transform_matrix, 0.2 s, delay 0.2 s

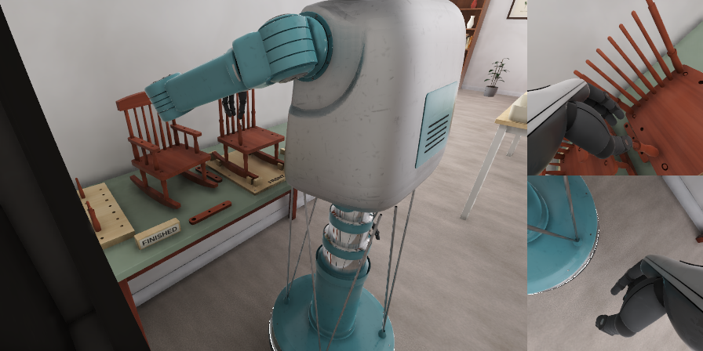R 36 -299 458, -66 -6 -75, 74 7 -67, 24, tips 15 19 124, 16 74 126, 6 43 74. L 451 62 971, 1 0 -100, -100 -1 -1, 28, tips 15 -25 124, 24 -68 125, 6 -68 125. Base. Camera -308 646 1260, 63 -60 -49, -69 -73 0
right matrix: -0.088 0.743 -0.663 0.036 0.996 0.066 -0.059 -0.299 0.000 -0.666 -0.746 0.458; gripper: 0.024; thumb: 0.015 0.019 0.124; index: 0.016 0.074 0.126; middle: 0.006 0.043 0.074
left matrix: 0.008 -1.000 0.005 0.451 -1.000 -0.008 0.002 0.062 -0.002 -0.005 -1.000 0.971; gripper: 0.028; thumb: 0.015 -0.025 0.124; index: 0.024 -0.068 0.125; middle: 0.006 -0.068 0.125
base: 0.000 0.000 0.000

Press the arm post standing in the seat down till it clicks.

right gripper: 0.025; thumb: 0.015 0.019 0.125; middle: 0.006 0.043 0.075
left matrix: 0.008 -1.000 -0.003 0.452 -1.000 -0.008 0.001 0.064 -0.001 0.003 -1.000 0.957; middle: 0.006 -0.068 0.126
